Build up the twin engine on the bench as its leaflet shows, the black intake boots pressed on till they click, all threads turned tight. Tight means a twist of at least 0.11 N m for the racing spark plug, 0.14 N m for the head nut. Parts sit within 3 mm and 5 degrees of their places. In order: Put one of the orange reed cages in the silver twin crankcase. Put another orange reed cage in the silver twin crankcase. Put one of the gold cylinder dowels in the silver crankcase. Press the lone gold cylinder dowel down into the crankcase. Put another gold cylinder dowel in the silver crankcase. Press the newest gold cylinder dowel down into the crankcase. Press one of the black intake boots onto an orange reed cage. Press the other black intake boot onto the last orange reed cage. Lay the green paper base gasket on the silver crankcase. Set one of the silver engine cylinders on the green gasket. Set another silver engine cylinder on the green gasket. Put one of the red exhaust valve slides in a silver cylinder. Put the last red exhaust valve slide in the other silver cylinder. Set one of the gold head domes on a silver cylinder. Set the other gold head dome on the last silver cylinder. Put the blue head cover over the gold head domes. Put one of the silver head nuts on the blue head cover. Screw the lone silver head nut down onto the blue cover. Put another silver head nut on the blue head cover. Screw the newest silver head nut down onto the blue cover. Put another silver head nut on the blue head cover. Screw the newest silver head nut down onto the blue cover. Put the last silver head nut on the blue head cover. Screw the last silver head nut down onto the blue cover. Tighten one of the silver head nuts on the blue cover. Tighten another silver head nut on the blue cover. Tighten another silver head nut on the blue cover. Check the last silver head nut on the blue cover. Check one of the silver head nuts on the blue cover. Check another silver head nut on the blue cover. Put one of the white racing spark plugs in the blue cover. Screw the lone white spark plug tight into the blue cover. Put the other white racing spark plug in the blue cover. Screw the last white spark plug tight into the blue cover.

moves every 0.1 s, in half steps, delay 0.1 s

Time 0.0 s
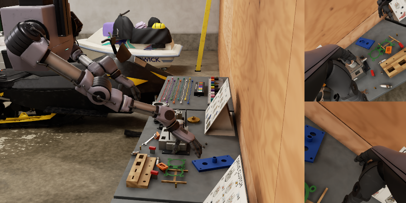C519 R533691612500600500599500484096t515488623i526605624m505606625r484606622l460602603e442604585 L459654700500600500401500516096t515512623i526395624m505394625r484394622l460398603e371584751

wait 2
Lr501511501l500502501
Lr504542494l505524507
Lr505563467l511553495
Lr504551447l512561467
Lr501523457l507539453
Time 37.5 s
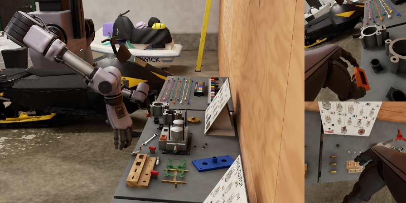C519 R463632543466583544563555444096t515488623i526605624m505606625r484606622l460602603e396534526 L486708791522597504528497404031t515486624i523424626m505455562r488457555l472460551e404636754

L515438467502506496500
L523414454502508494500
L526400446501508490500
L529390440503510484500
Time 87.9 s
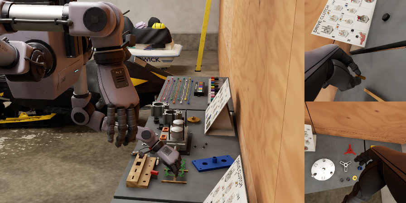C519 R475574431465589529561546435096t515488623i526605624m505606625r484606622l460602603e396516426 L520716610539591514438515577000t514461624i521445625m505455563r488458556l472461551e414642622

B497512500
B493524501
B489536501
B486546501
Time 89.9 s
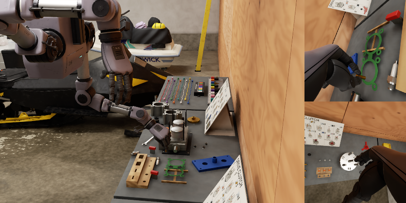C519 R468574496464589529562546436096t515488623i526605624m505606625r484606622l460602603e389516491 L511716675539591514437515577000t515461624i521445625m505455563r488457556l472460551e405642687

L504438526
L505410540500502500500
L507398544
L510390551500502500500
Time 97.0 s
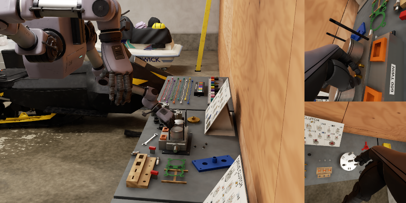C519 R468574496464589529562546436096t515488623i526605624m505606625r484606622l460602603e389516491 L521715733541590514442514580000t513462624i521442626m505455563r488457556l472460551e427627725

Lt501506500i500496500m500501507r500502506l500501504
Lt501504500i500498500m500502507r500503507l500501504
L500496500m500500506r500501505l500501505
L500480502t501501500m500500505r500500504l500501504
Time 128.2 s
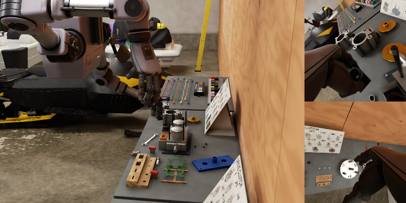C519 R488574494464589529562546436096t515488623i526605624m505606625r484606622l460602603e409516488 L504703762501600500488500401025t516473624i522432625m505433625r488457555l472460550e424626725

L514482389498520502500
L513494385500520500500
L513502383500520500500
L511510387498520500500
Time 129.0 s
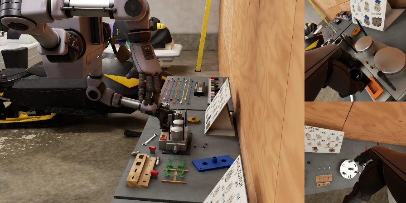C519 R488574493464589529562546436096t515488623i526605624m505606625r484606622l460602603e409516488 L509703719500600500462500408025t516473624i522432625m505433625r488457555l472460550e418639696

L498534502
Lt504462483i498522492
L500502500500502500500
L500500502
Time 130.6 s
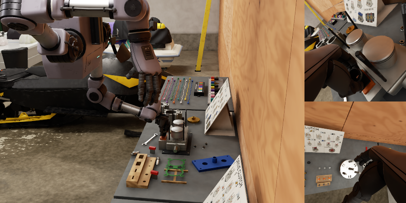C519 R488574494464589529562546436096t515488623i526605624m505606625r484606622l460602603e409516488 L509711718498600501459500409025t515473624i522432625m505432625r488457555l472460550e420640692

L502508496509500513500
L500508500
L502508500
L502504498
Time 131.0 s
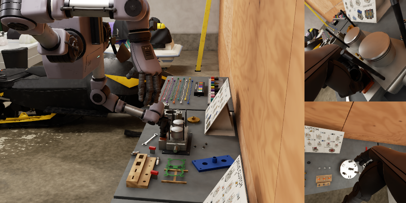C519 R488574493464589529562546436096t515488623i526605624m505606625r484606622l460602603e409516488 L509713717491599506459502409025t515473624i522432625m505432625r488457555l472460550e425642689

L504502496
L504502494
L504500494
L500500498496500494500
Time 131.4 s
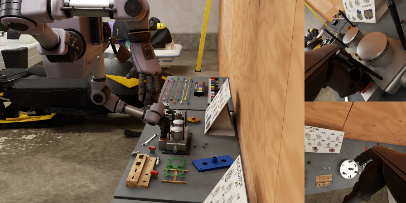C519 R488574493464589529562546436096t515488623i526605624m505606625r484606622l460602603e409516488 L510714716491599506459502409025t515473624i522432625m505432625r488457555l472460550e425642688

L498502500489500489500
L496504502487500485500
L496504502489500485500
L496502502493500490500
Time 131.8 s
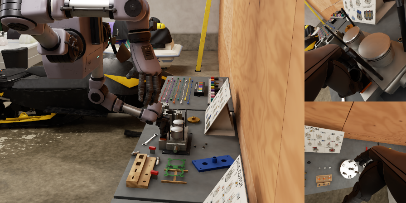C519 R488574494464589529562546436096t515488623i526605624m505606625r484606622l460602603e409516488 L509714717498600500459499409025t514473624i522433625m505432625r488457555l472460550e422641690

L498502502496500496500
hold
hold
L498502500
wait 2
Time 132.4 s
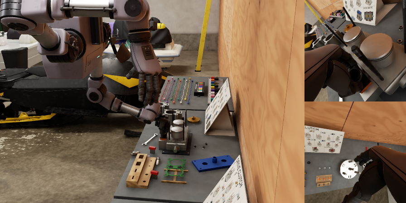C519 R488574493464589529562546436096t515488623i526605624m505606625r484606622l460602603e409516488 L509714717502600497459498409025t514473624i522433625m505432625r488457555l472460550e420640692

L500508500
L500514500t507462483
L498520500
L498524498
L498524498t506460482i498519494
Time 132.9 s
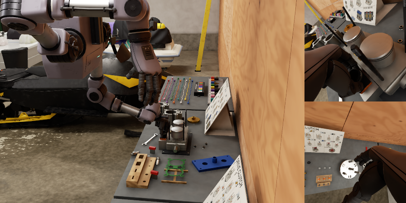C519 R488574494464589529562546436096t515488623i526605624m505606625r484606622l460602603e409516488 L509715717502600498459499409025t514474624i522434624m505434624r488457555l472460550e420640692

hold
hold
L496518496
L496510496
L498502496
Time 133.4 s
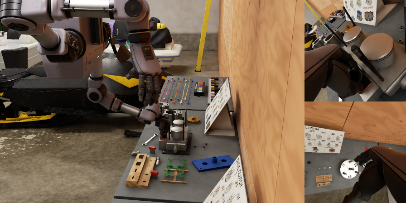C519 R488574494464589529562546436096t515488623i526605624m505606625r484606622l460602603e409516488 L509715718502600497459498409025t514475624i522435624m505434624r488457555l472460550e420640692

L498496496
L498494498
hold
Lt505462483i498521492m500520491
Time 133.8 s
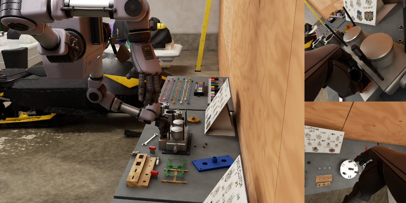C519 R488574493464589529562546436096t515488623i526605624m505606625r484606622l460602603e409516488 L509714717502600497459498409025t514473624i522433625m505433625r488457555l472460550e420640692

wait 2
L500498500t502479494i499511497m500510496
L500500500t500499500i500500501m500501500
Lt500501500i500499500m500499500
Li500499500m500499500
Li500499500m500499500
Lt500500499i500499500m500499500
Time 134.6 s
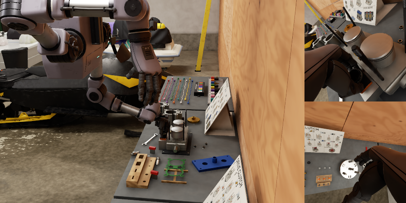C519 R488574493464589529562546436096t515488623i526605624m505606625r484606622l460602603e409516488 L509714717501600497459498409030t514476624i522431626m505430625r488457555l472460550e420640692

Lt500504500i500495500m500495500
L500502500t501509500i501491500m500491500r500502505l500501504
Li501490499m500489500r500501505
Lt501504500i501491499m500490500r500501505l500501504
L500498500i501494499m500495500r500501505l500501504
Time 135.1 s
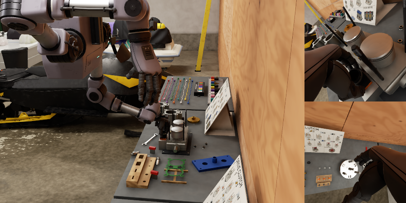C519 R488574493464589529562546436096t515488623i526605624m505606625r484606622l460602603e409516488 L509715717501600497459498409047t515484624i523422625m505421625r488458560l472460554e420640692

L500480500t500499500i500501500m500502500r500501505l500501504
L500460500502504500500t500497500i500502500m500501500r500501504l500502504
L500444500504514502500t500495501i500505501m500505501
L500438498506524506500i500504500m500505500r500501501
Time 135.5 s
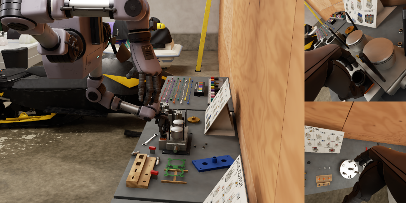C519 R488574493464589529562546436096t515488623i526605624m505606625r484606622l460602603e409516488 L509709717501600498457499410047t515482624i523421625m505420625r489459565l473462559e418640693

L502430500509534509500t500497500i500504500
L502424498511544509500t500498500i500505500m500506500
L502424498513546509500
L500432498513542509500t500497499i500501500m500501499
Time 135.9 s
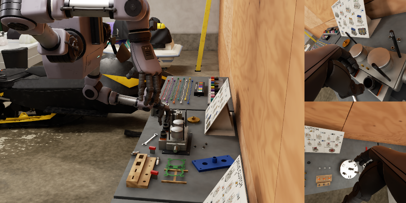C519 R488574493464589529562546436096t515488623i526605624m505606625r484606622l460602603e409516488 L509692717495600507431502427036t515478625i523427625m505427626r489460566l473463559e412637700

L502444498509534507500t501485497i500506499m500506498r500499498l500499498
L500460498506526506500t500499500i500501500m500501500r500499500l500499500
L500480500t501493499i500504500m500505500r500500499l500500499
L500494500500504502500t499508501i500498501m500498501r500501501l500500501
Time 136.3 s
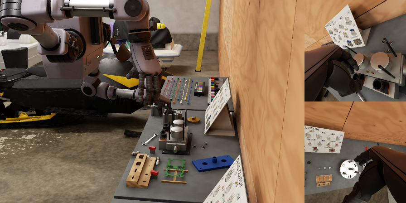C519 R488574493464589529562546436096t515488623i526605624m505606625r484606622l460602603e409516488 L509683717493599513419502442026t515471623i523430625m505430625r489459565l473462558e411635705

hold
Lr500500501l500500501
hold
Lt500505501i500495501m500504498
Lt500515502i501484502m500517487
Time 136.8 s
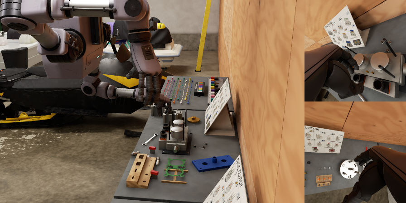C519 R488574493464589529562546436096t515488623i526605624m505606625r484606622l460602603e409516488 L509683717493599513418502442033t515477624i523429626m505429625r489460566l473462559e411634706

Lt500526501i502475501m500526469
Lt500529498i502475498m500523460
Lt501521497i502482497m500510468
Lm500502480
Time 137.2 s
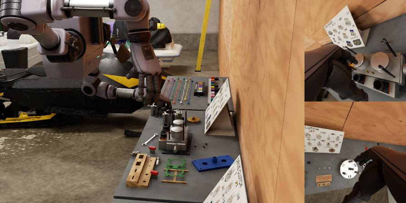C519 R488574493464589529562546436096t515488623i526605624m505606625r484606622l460602603e409516488 L509683717493599513418502442056t514501625i525404627m505455595r489460566l473462559e411634706

hold
Lm500500495
Lt500501500
B503493500
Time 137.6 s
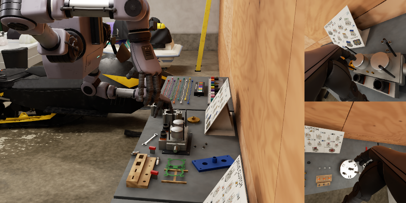C519 R488574493464589529562546436096t515488623i526605624m505606625r484606622l460602603e409516488 L509683717493599513418502442071t515512623i526395625m505457575r489460566l473462559e411634706

B507480500
B512465499
B516453499
B519447499
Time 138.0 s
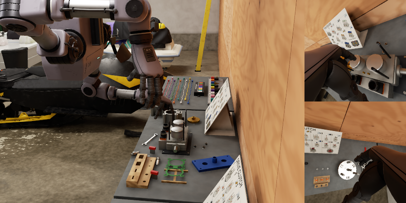C519 R489574486464589529562546436096t515488623i526605624m505606625r484606622l460602603e410516480 L510683709493599513418502442071t515512623i526395625m505457574r489460566l473462559e412634698

B520446500
B518450500
B515457499
B511470499
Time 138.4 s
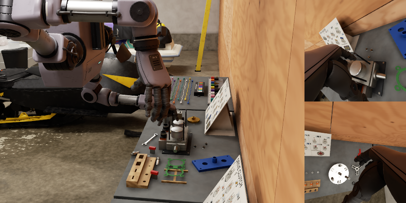C519 R494574462464589529562546436096t515488623i526605624m505606625r484606622l460602603e415516456 L515683685493599513418502442071t515512623i526395625m505457574r489460566l473462559e417634674

B506485500
hold
hold
hold
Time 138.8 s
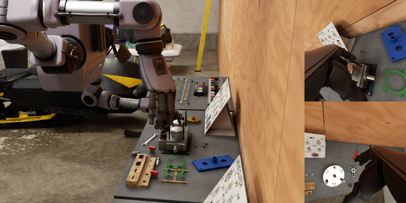C519 R495574453464589529561546436096t515488623i526605624m505606625r484606622l460602603e416516448 L517683676493599513418502442071t515512623i526395625m505457574r489460566l473462559e419635665

hold
hold
L500504498
L503520490502508500500t500497501i500504501
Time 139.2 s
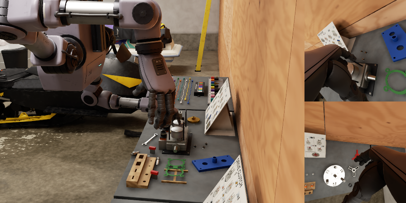C519 R495574453464589529561546436096t515488623i526605624m505606625r484606622l460602603e416516448 L517683677493599513418502442071t515512623i526395625m505457574r489460566l473462559e419634666

L506540477504516502500t500493501i499507501
L509566463508526503500t500490501i499510501
L515588455512534503500t500489500i499510500
L514598449516538501500t500490498i499510497
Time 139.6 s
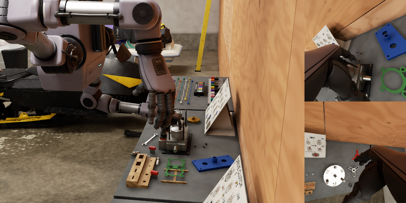C519 R495574453464589529561546436096t515488623i526605624m505606625r484606622l460602603e416516448 L518691673493598517412502452061t515505624i525403626m505457574r489460566l473462559e419637658

L514602447518540501500t500490493i499510493
L514600445518540501500t500489489i500510489
L514594449520538498500t500489486i500509487
L509576459516530497500t500490490i500509491
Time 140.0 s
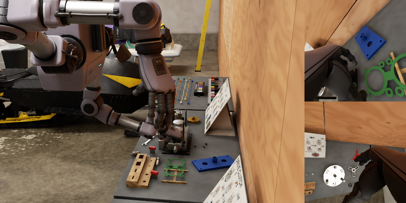C519 R495574453464589529561546436096t515488623i526605624m505606625r484606622l460602603e416516448 L521712662498595531402505479039t516491618i524417619m505457574r489460566l473462559e422641644

L506556469512522497500t500490495i499509495
L503530486506512500500t500495500i500505499m500500499r500500499l500500499
Lt500498500i500501500m500499500r500500501l500500501
Lt500498499i500502499m500500501r500500501l500500501
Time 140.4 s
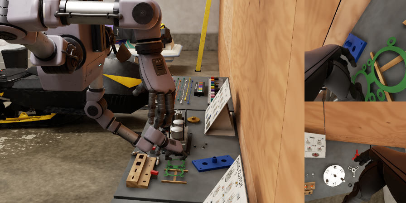C519 R495574453464589529561546436096t515488623i526605624m505606625r484606622l460602603e416516448 L523724656505591540400507497022t516479609i523428610m505457574r489460566l473462559e427642640

Lt500490497i499510496m500500498r500500498l500500499
Lt500500499i500502500m500501500r500500499l500500499
Lt500499500i500502500
L500502500t500504501i501495502m500500501r500500501l500500501
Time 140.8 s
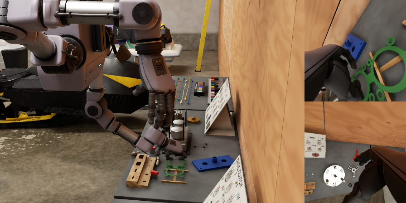C519 R495574453464589529561546436096t515488623i526605624m505606625r484606622l460602603e416516448 L523724656505592540400507497015t516475607i523433608m505457573r489460565l473462559e427642640

L500516500
L500530500
L500534502500502498500
L500536502t500498500i500502500
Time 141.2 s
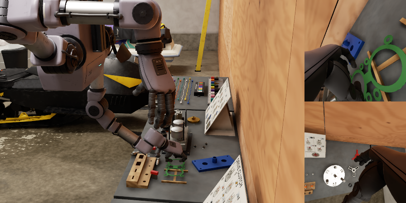C519 R495574453464589529561546436096t515488623i526605624m505606625r484606622l460602603e416516448 L523727656505592540400507497019t516477608i523429610m505457574r489460566l473462560e428642640

L498534500t500495500i500505500
L500530498
L500518500i500505500
Li500505500
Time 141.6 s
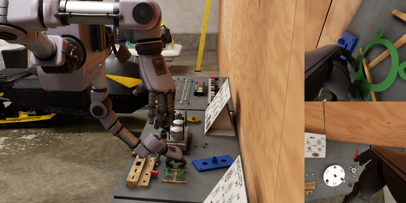C519 R495574453464589529561546436096t515488623i526605624m505606625r484606622l460602603e416516448 L523735656506591540400508497014t516474608i523433610m505457574r489460566l473462560e433643642

Li499505500
Lt500498500i499505500
Lt501502500i500501500
Lt501499499i500502498m500500499l500500499
